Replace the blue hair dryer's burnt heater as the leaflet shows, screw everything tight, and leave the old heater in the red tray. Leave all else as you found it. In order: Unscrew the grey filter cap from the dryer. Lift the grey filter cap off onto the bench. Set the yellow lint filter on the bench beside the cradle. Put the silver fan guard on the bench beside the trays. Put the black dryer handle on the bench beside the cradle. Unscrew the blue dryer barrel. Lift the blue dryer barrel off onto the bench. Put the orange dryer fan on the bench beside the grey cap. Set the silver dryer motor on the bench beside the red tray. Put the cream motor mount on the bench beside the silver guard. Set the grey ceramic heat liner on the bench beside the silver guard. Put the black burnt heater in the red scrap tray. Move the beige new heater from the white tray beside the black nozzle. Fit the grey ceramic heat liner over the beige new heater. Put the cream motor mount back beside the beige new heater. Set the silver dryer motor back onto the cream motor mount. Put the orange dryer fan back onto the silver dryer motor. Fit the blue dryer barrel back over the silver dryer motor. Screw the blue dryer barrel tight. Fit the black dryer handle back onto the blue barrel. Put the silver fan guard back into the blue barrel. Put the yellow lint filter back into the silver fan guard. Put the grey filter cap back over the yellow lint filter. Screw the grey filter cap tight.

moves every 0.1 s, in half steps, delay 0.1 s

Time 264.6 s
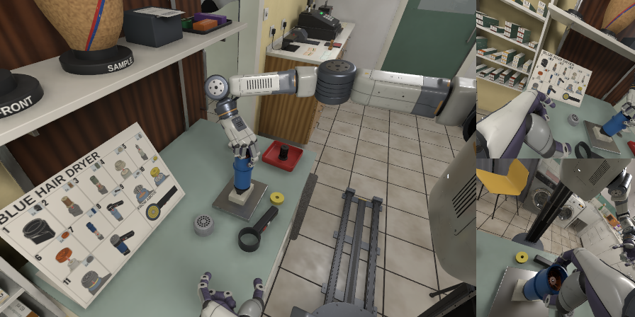C540 R508625398500600500568500427050t515515624i524579625m506579625r490541563l479539557e567567411 L501614298509550586599500490052t515499624i515408625m506457575r490460566l478461559e571585189

R500500500500540500500t504542486i497476495m500477493l501500498
R501502502500572500500t503535491i498481497m500481495r500500497l500500498e551500576
R501502502498594501500t502527494i498485497m500485496l500500498
R501502502498610501500t502518497i498489499m500490498r500501497l500500498e591496605
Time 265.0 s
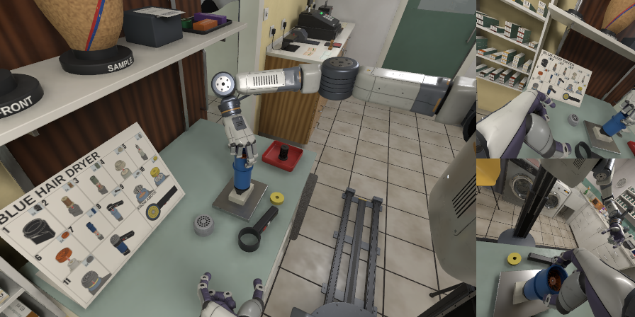C540 R508625398500600501542501409050t515514624i524579625m506579625r490541560l479540554e572567418 L501614298509550586599500490052t515499624i515408625m506457575r490460566l478461559e571585189

R500502503498616501500t502513498i498492499m500492498r500501497l500501498
R500500503498620501500t503510499i499494499m500494499e597480586
R500500503498620501500t503514499i499492499m500492499r500501499l500501499
R500500500498610501500t503523497i499488499m500488498l500501500
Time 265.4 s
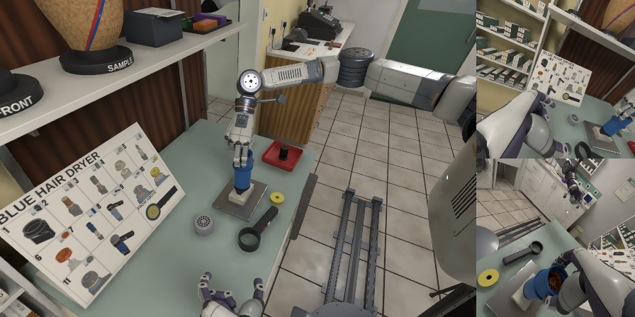C540 R508625398500600501468501405052t515512624i524579625m506579625r490541557l479541552e589566436 L501614298509550586599500490052t515499624i515408625m506457575r490460566l478461559e571586188

R502502499500596503500t504536491i498482497m500482495e550434529
R500502500501586502500t505544486i498477495m499478493r499501500
R500502500500576500500t505542487i498478495m499479493l500500499
R500502500500568500500t504539489i497479496m500480494r500501499
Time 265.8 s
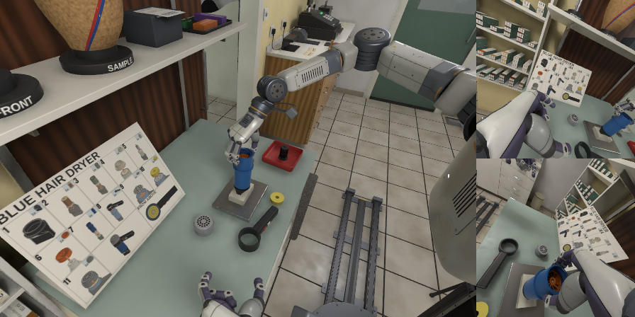C540 R508625398500600501418500443050t515514624i524578626m506579625r490542557l478541552e599554443 L501614298509550586599500490052t515499624i515408625m506457575r490460566l478461559e571585189

R500500500500564500500t504535491i497481496m500482495r500501499e493440483
R501502502500564500500t503528494i498485497m500485496l500501500e493474490
R500502500499572498500t502521496i499489498m500489497l500501500e498522504
R500502500498582501500t502516498i499491499m500491498e492550506
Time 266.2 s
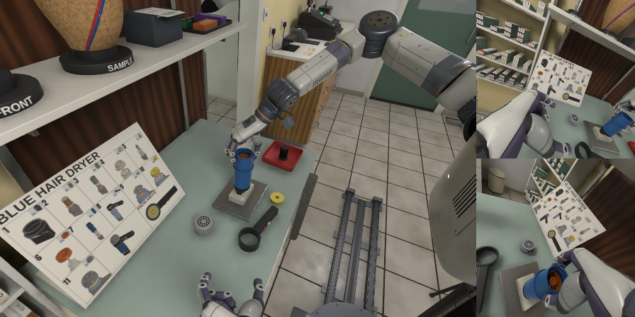C540 R508625398500600501402500482050t515513625i524579625m506579625r490543556l478542551e598544440 L501614298509550586599500490052t515499624i515408625m506457575r490460566l478461559e571585189

R500502503498592501500t502513499i499493500m500493499
R498500501501604502500t502515498i498491499m500491498
R498500501502614499500t503524496i498488498m500488497
R499502498500620500500t504534492i498482497m500483496e421508441
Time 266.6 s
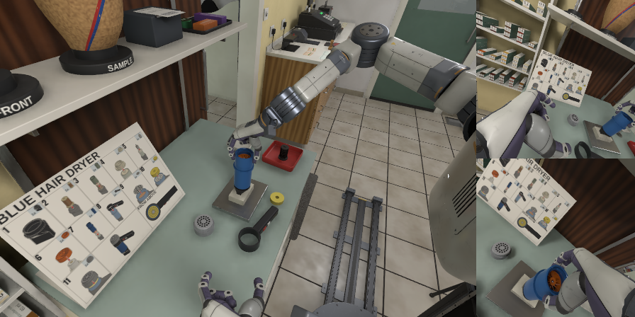C540 R508625398500600500410500543051t515512624i524579626m506579625r490543556l478542551e594551439 L501614298509550586599500490052t515499624i515408625m506457575r490460566l478461559e571585189

R497502500500620500500t504540489i498480496m500480494
R499502498500620500500e419508423
R500502500500620497500t504538490m499482495e425510421 Le501506502
R500500500500620497500t504536491i498482496m499483495
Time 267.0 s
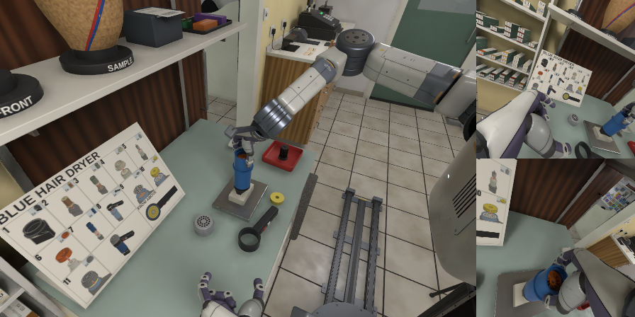C540 R508625398499600500467500594050t515513624i524578625m507578625r490543556l478542551e580553428 L501614298509550586599500490052t515499624i515408625m506457575r490460566l478461559e571585189

R500500500499620498500t504532493i498484497m500485496
R500502500500620500500t503526495i498487498m500488497e452534431
R502502499500618500500t503522496i498489498m500490497e459514431
R502502499500614497500t503519497i498491499m500491498e462506429
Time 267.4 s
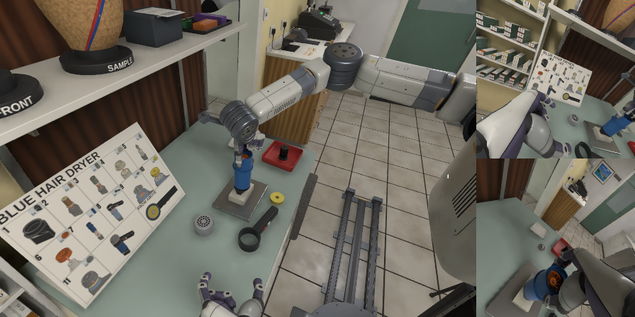C540 R508625399499600500544500590051t515513625i524578625m506578625r490543556l478542551e569558414 L501614298509550586599500490052t515499624i515408625m506457575r490460566l478461559e572586189

R499500498500604500500e466508438
R500502500500586500500t503523497i498489499m500489498e478508455
R500502500500564500500t501516498i499492499m500492498e486496463
R500500503500536500500t500504500i500498500m500498500
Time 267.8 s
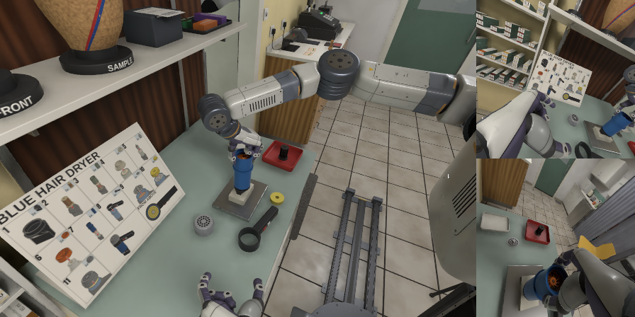C540 R508625398500600500589500545051t516512624i523579626m506578625r490543556l478542551e563559403 L501614298509550586599500490052t515499624i515408625m506457575r490460566l478461559e572585189

R498500501t500498500i500501500m500501500
Rt500496500i500504500m500504500
Rt501494500i500507500m500506500r500499501l500500501
Ri500508500m500508500r500498503l501498503
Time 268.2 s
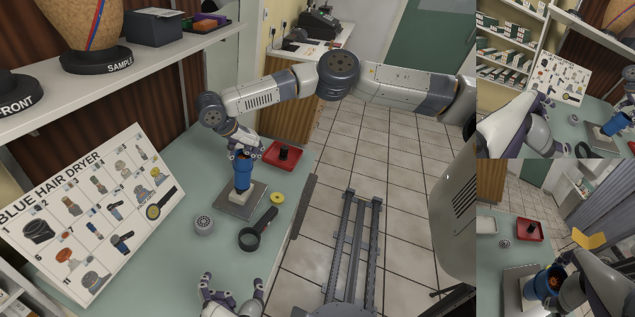C540 R508625398500600500593500536057t515509624i524581626m506581625r490543556l478542551e562559400 L501614298509550586599500490052t515499624i515408625m506457575r490460566l478461559e572586189

Rt500498500i500504500m500505500r500496505l501498506
Rm500502500r500498506l501499503
Rl501498503
Rt499501500r500500502l501498503
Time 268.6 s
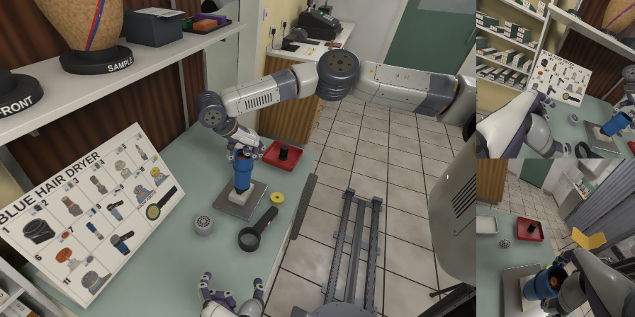C540 R508625398500600500593500536066t516506624i524587626m506587625r490540562l478540556e562559400 L501614298509550586599500490052t515499624i515408625m506457575r490460566l478461559e572586189

Rr500500502
Rr500500502l500500502
Rr500500502
Rr500500502l500501501
R500500500500482500500
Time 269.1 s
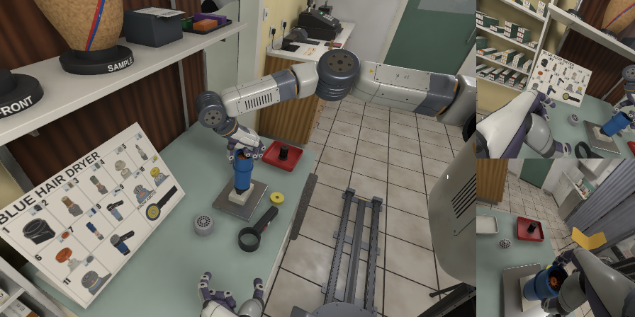C540 R508625398500600500593500536065t515507624i524587626m506587625r490540565l479539559e562559400 L501614298509550586599500490052t515499624i515408625m506457575r490460566l478461559e572586189

R500500500498458501500
R500498500498428501500
R500498500500406500500
R500500500500392500500
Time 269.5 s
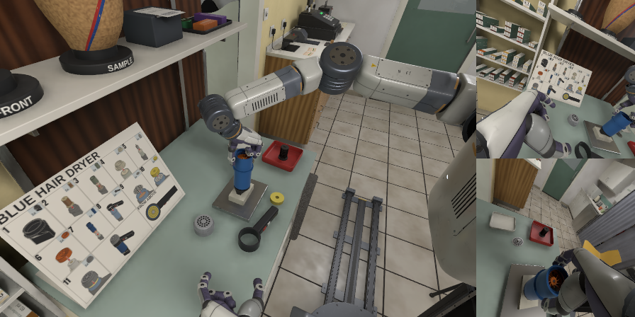C540 R508625398499600499577501564065t515507624i524587626m506587625r490540566l479539559e563555402 L501614298509550586599500490052t515499624i515408625m506457575r490460566l478461559e572586189

R500500500500386500500
R500500500500382500500
R502500499500380500500e550472570
R502500499500380500500
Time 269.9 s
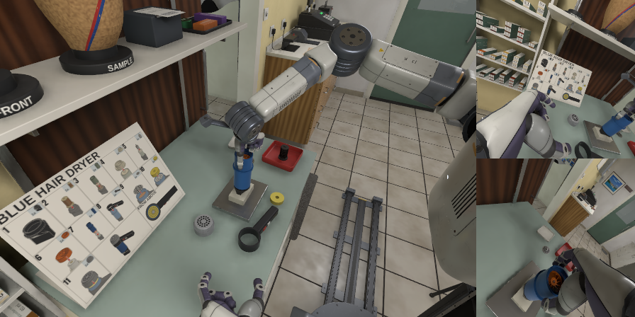C540 R508625398500600500512500599065t515507624i524587626m506587625r490540566l479539559e569547412 L501614298509550586599500490052t515499624i515408625m506457575r490460566l478461559e572586189

R502500499500382500500
R500498500501382502500
R500500500500382500500e576486573
R503500500498382501500
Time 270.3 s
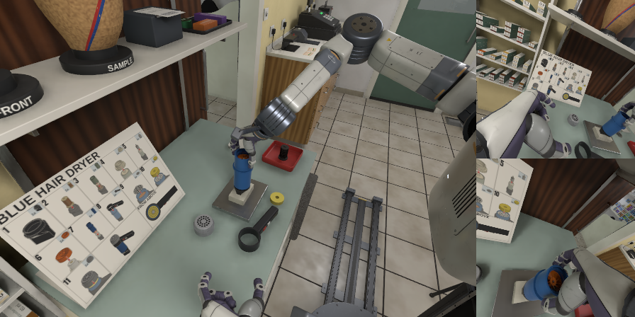C540 R508625398500600500437500578065t515507624i524587626m506587625r490540566l479539559e581544426 L501614298509550586599500490052t515499624i515408625m506457575r490460566l478461559e572585189

R501500502498384501500e573496559
R501500502498394501500
R498500501498412501500
R498500501500422500500e526496516
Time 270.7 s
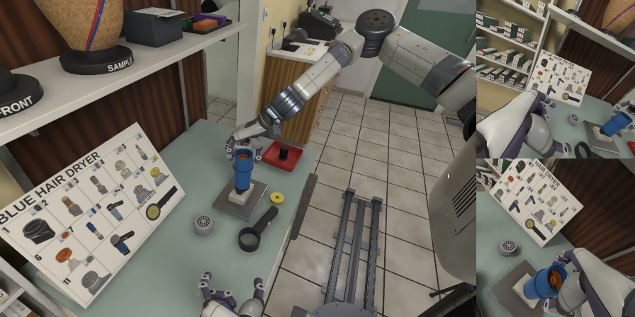C540 R508625398500600500401500515065t515507624i524587626m506587625r490540566l479539559e594543437 L501614298509550586599500490052t515499624i515408625m506457575r490460566l478461559e572585189

R498500501500430500500
R497500502500434500500
R498502501498438501500e515552521
R498500501498438501500e515578524
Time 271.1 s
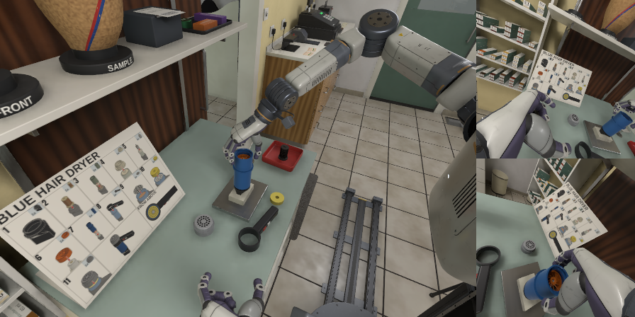C540 R508625398501600500405501469065t515507624i524587626m506587625r490540566l479539559e598543440 L501614298509550586599500490052t515499624i515408625m506457575r490460566l478461559e572585189

R501502504500432500500
R500500503501424502500
R500500500501418502500
R500500497500406500500
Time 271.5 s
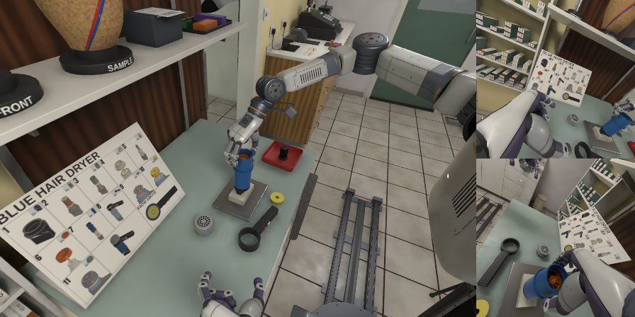C540 R508625399500600500428500430065t515507624i524587626m506587625r490540566l479539559e599557443 L501614298509550586599500490052t515499624i515408625m506457575r490460566l478461559e572585189

R499502498500394500500e437544456
R499502498500384500500
R499500498500380500500
R499500498500384500500e403508404
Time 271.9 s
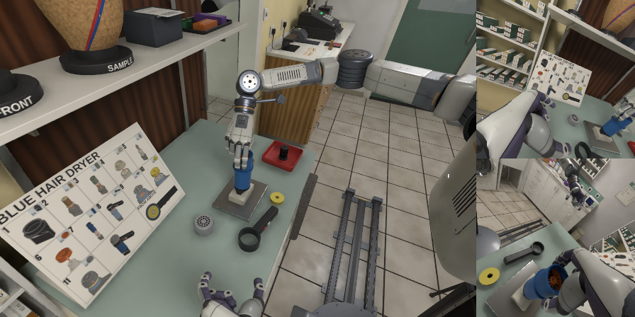C540 R508625398500600500490500400065t515507624i524587626m506587625r490540566l479539559e588567436 L501614298509550586599500490052t515499624i515408625m506457575r490460566l478461559e572585189

R500500500500388500500
R500498500503404500500
R500500500503420500500t500502500i500499500m500498500
R501500502504450499500t500507500i500493500m500492500
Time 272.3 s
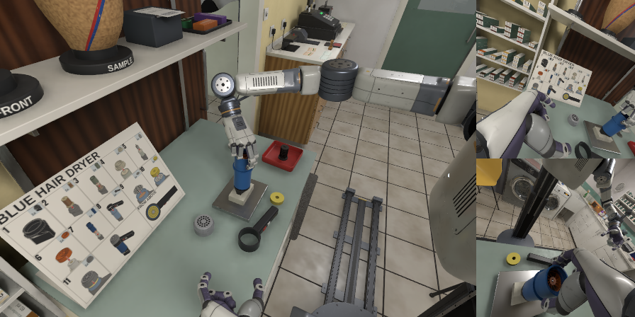C540 R508625398500600498556499417065t515507624i524587626m506587625r490540566l479539559e572568418 L501614298509550586599500490052t515499624i515408625m506457575r490460566l478461559e572585189

Rt501516499m500493499r500501499l500500499
R500498503503494500500t500505500i500496500m500495500r500501500l501500500
Rt500503500i500498500
Rt501521496i499487498m500487497r500500499l500500499
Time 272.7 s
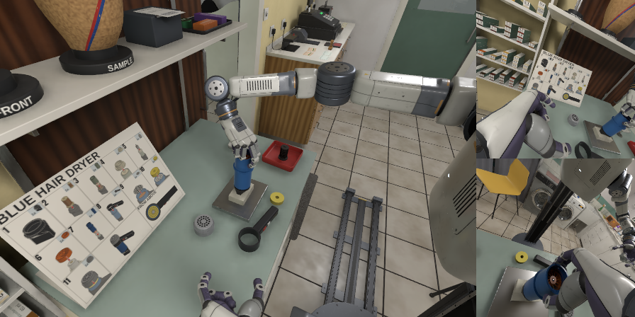C540 R508625398500600499568500427054t515513624i524582626m506582625r490541566l479539559e567568411 L501614298509550586599500490052t515499624i515408625m506457575r490460566l478461559e572585189

R500500500t503541488i498478496m500478494r500500497l500500497
Rt505550481i498474494m499474491
Rt505549482m499476492r500500497l501501497
R501500502500518500500i497473494m500474492r500500497
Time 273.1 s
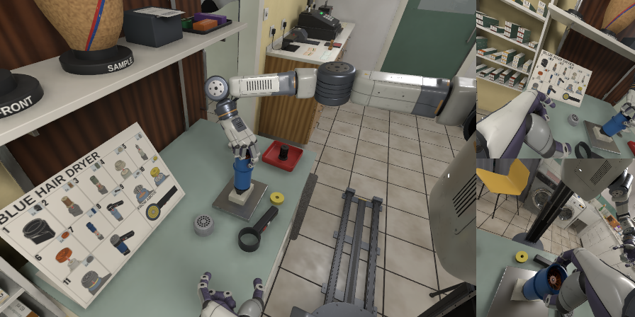C540 R508625398500600500568500427050t515515624i525580625m505580625r490541563l479539557e567568411 L501614298509550586599500490052t515499624i515408625m506457575r490460566l478461559e572585189

R501500502500542500500t505543485i497476495m501477493l501501498e525496546
R501500502500572500500t504536490i497480497m500481495r500500497l500500498
R501500502500594500500t504528494i497485498m500485497l500500498
R501500502499610498500t503519497i497489499m500489498r500501497l500500498e588500600
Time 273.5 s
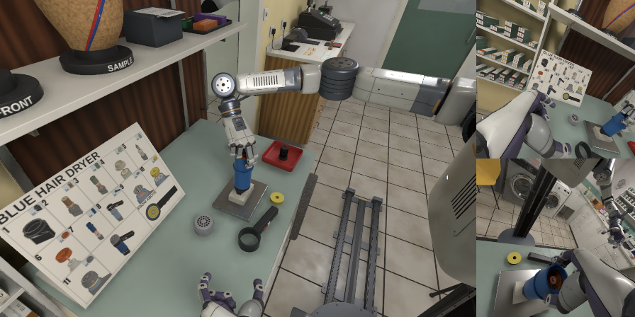C540 R508625398500600500542501409050t514515624i525580626m506580625r490540560l479540554e572568418 L501615298509550586599500490052t515499624i515408625m506457575r490460566l478461559e572586189

R501500502497618500500t503514498i498492499m500491498r500501497l500501498
R501500502498620501500t503510499i499494499m500493499e598480587
R502500499500620503500t503512499r499501498l500501499
R502500499498610501500t503520497i499489499m500489498r499502499e573456551
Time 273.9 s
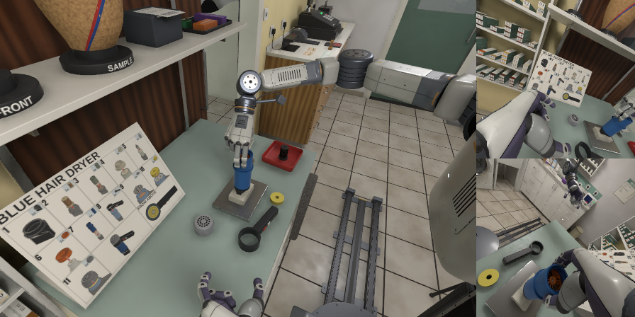C540 R508625398500600500468500405052t515513625i524580625m506580625r490541557l479541552e589567436 L501615298509550586599500490052t515499624i515408625m506457575r490460566l478461559e572585189

R502500499498596501500t504534492i498483498m500483496r499501500e547434528
R500500500500586500500t505547484i497476495m500477493
R500500500500578500500t505546484
R502500499500570500500t505543485i498477495m499478493
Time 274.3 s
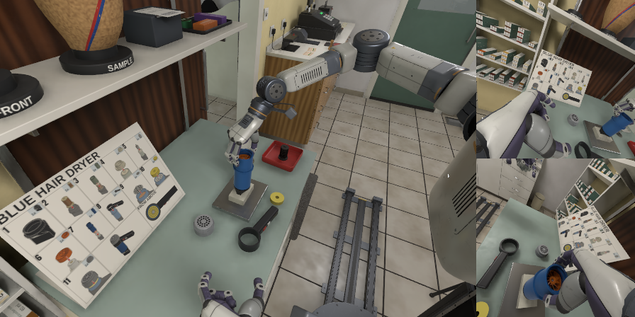C540 R508625398500600500418500442050t515514624i524580625m506579625r490542557l478542551e599555443 L501614298509550586599500490052t515499624i515408625m506457575r490460566l478461559e572585189

R502500499500566500500t505540488i498479496m499480494r500501499e495444486
R500500497500566500500t504533492i498483497m500483496e494478492
R499502498500574500500t504525495i498487498m500487497l500500499e490512497
R498500501500582500500t503518497i498490499m500491498
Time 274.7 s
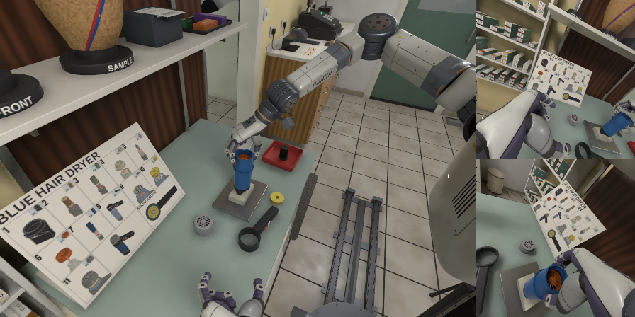C540 R508625398500600500402500482050t514514624i524580625m506579625r490543556l478542551e599545441 L501614298509550586599500490052t515499624i515408625m506457575r490460566l478461559e572585189

R498500501500594500500t503512499i498493500m500493499
R497500500500604500500t502511499i499494499m500494499e449500465
R499500498500614500500t502516498i499492499m500493499l500500501
R499500498500620500500t503526495i499488498m500488497r500500501l501500501e422502438
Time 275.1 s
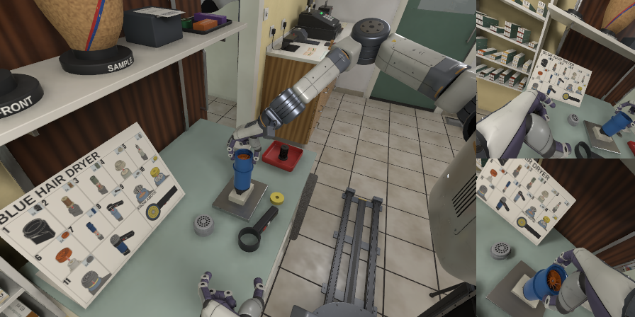C540 R508625398500600499410500544052t515512625i524580626m506579625r490543556l478542550e593548438 L501614298509550586599500490052t515499624i515408625m506457575r490460566l478461559e572585189

R499500498500622497500t505538490i498481497m500482495
R500500500500622497500t506545485i498477495m500478493e419518423
R500500500500622497500t505544486i498478495m500479493
R502500499500622497500t505541488i498479496m500480494r500500499e434530424
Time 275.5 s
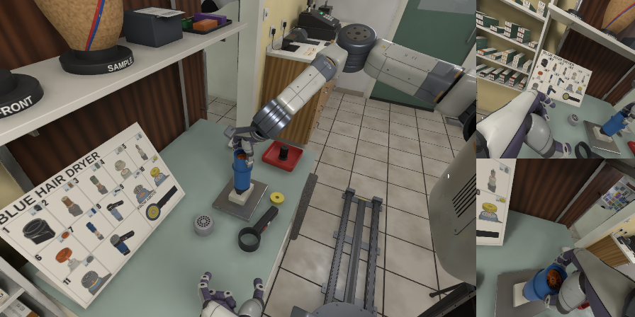C540 R508626398499600500468500595050t515514624i524579625m506579625r490543557l478542551e579550426 L501614298509550586599500490052t515499624i515408625m506457575r490460566l478461559e572585189

R500500497499622498500t505537490i497481497m500482495
R502500499499620498500t504531493i497484498m500485496l500500499
R502502499499620498500t504524495i498488498m500489497e461540437
R502502499499614498500t503518497i499491499m500491498e465520437
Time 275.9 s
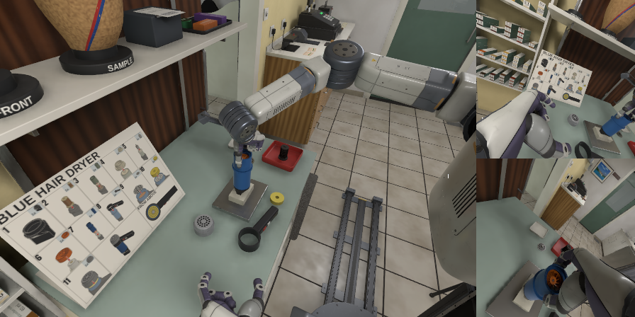C540 R508626398499600500545501589050t515514624i524580626m506579625r490543556l478542551e569556413 L501614298509550586599500490052t515499624i515408625m506457575r490460566l478461559e572585189

R502502499499604498500t502514498i499492499m500493499e471508442
R500500500500584500500t502515498e480502455
R500500500500560500500t501510499i499495499m500495499e487498468
R498500501500532500500t500502500i500499500m500499500
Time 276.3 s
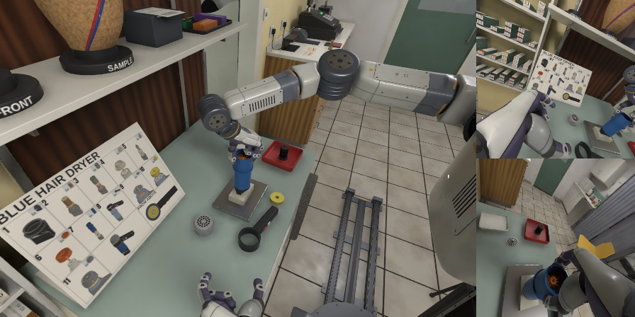C540 R508626398500600500590500544052t515513624i524580625m506579626r490543556l478542551e563559402 L501614298509550586599500490052t515499624i515408625m506457575r490460566l478461559e572585189

Rt500499500i500502500m500502500
Rt501497500i500504500m500504500
Rt501492500i500508500m500508500r500499501l500499501
Rm500507500r500499502l500499503
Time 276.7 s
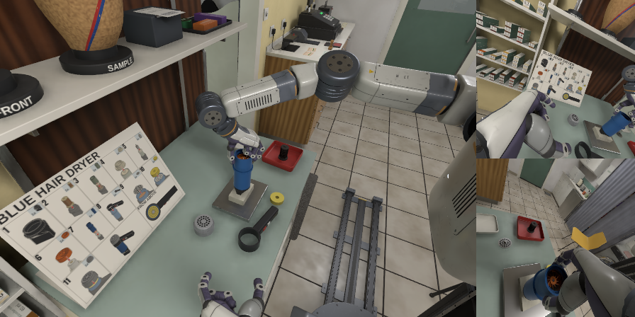C540 R508626398500600500593500536057t515510624i524583625m506582626r490543556l478541551e562559400 L501614298509550586599500490052t515499624i515408625m506457575r490460566l478461559e572585189

Rt500497500i500503500m500503500r500498506l501498506
Rt500501500r500499504
Rr500497504l501499503
Ri500499500r500498503l500500502
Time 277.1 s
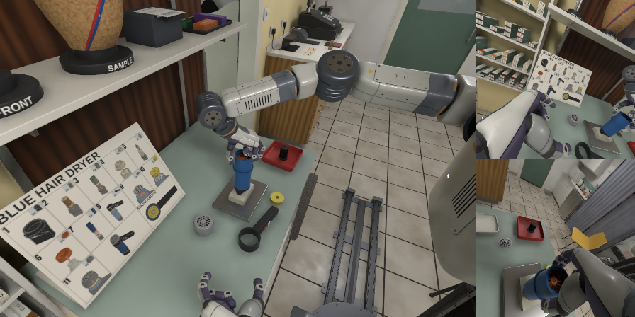C540 R508626398500600500593500536067t515506624i524587625m506587626r490541561l479539556e562559400 L501614298509550586599500490052t515499624i515408625m506457575r490460566l478461559e572585189

Rt500501500r500499503
Rr500500502l500500502
hold
Rr500501502l501500502
R500500500500482500500
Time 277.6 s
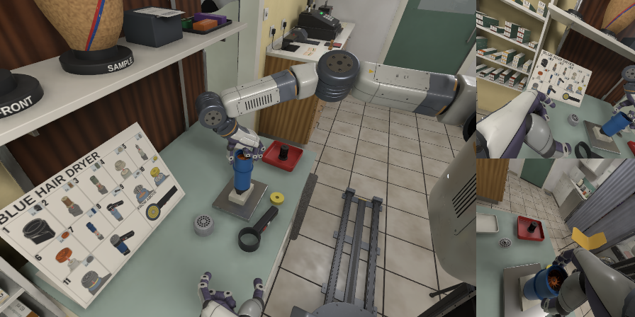C540 R508626398500600500593500536065t515507624i524587625m506587626r490539564l478539558e562559400 L501614298509550586599500490052t515499624i515408625m506457575r490460566l478461559e572585189

R500500500500458500500
R500500500500428500500
R501498502500406500500e518450532
R501498502501392502500
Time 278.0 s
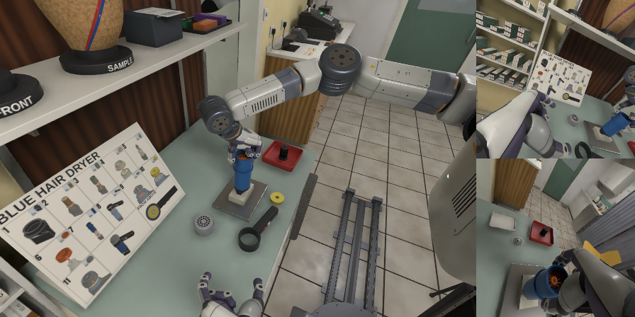C540 R508626398500600500577500564065t515507624i524587625m506587626r490540566l479539560e563556402 L501614298509550586599500490052t515499624i515408625m506457575r490460566l478461559e572585189

R501498502501386502500
R502500499500384500500e541464562
R502500499500382500500
R502500499500384500500
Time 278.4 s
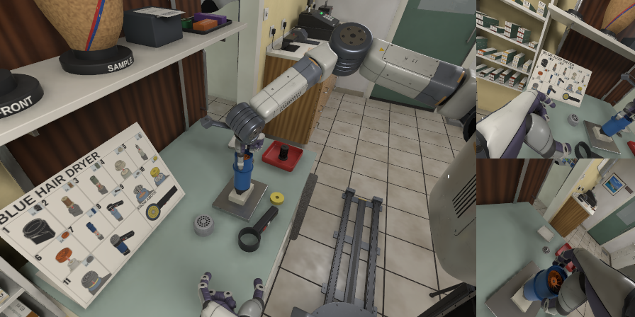C540 R508626398500600500511500599065t515507624i524587625m506587626r490540566l479539560e569547412 L501614298509550586599500490052t515499624i515408625m506457575r490460566l478461559e571585189

R502500499500386500500
R500500500500386500500
R500500500500386500500e570486568
R501500502500384500500
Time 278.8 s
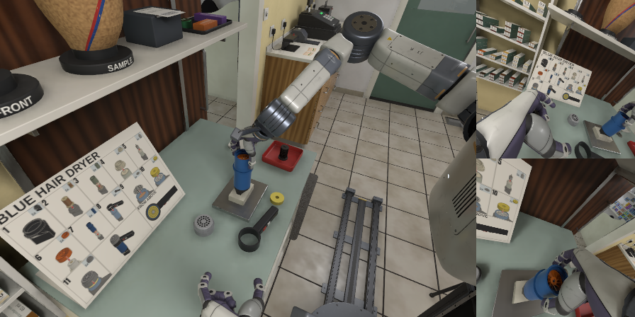C540 R508626398500600500438500579065t515507624i524587625m506587626r490540566l479539560e580543425 L501614298509550586599500490052t515499624i515408625m506457575r490460566l478461559e571585189

R501500502500386500500e569494556
R501500502498396501500
R500500500498408501500
R500502500498418501500e530494518
